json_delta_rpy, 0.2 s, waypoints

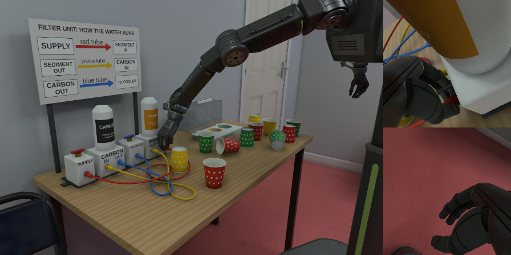R 342 -382 205, 0 42 -91, 0 -91 -42, 24, tips 13 21 105, 20 58 105, 5 58 105, -8 34 56, -18 32 50. L 399 632 46, 20 -8 -98, 52 -84 18, 8, tips 12 -28 105, 20 -48 106, 7 -49 105, -8 -36 47, -18 -35 43. Base. Camera -586 968 418, 87 -40 -27, -42 -91 1

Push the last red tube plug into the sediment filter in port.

{"right": {"position": {"x": 0.9, "y": 0.2, "z": -0.3}, "rotation": {"roll": 0.1, "pitch": 0.1, "yaw": 0.0}, "thumb": {"thumb_x": 0.2, "thumb_y": -0.8, "thumb_z": -0.6}, "middle": {"middle_x": 0.0, "middle_y": -0.1, "middle_z": 0.0}, "little": {"little_x": 0.1, "little_y": 0.0, "little_z": 0.1}}, "left": {"position": {"x": 9.8, "y": 1.2, "z": -0.3}, "rotation": {"roll": 0.0, "pitch": -0.4, "yaw": -0.1}, "grip": 0.00, "thumb": {"thumb_x": 8.4, "thumb_y": -38.5, "thumb_z": -22.8}, "index": {"index_x": -4.6, "index_y": 22.7, "index_z": -11.8}, "middle": {"middle_x": -3.1, "middle_y": 18.1, "middle_z": -9.9}, "ring": {"ring_x": -0.2, "ring_y": 0.7, "ring_z": -0.1}, "little": {"little_x": 0.3, "little_y": 0.0, "little_z": -0.1}}, "base": {"forward": 0.1, "left": 0.0, "turn_left": 0.0}}
